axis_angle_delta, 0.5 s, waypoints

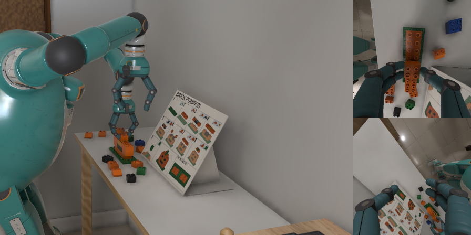R 338 -307 325, 1 1 -100, -92 39 -1, 56, tips 0 -37 146, 12 36 147, -12 36 147. L 354 161 90, -1 0 -100, 98 22 -1, 29, tips 0 23 146, 12 -23 147, -12 -23 147. Base. Camera 162 -1742 681, 20 94 -26, 98 -20 4

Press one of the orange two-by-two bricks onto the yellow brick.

right position: 0.0 0.0 0.0; thumb: 0.0 0.0 0.0; index: 0.0 0.0 0.0; middle: 0.0 0.0 0.1
left position: 0.0 -0.1 -0.3; rotation: -0.15 -0.15 0.98 0.3; gripper: 1.4; thumb: 0.0 -0.2 -0.1; index: 0.0 0.2 0.0; middle: 0.0 0.2 0.0
base: 0.0 0.0 0.0
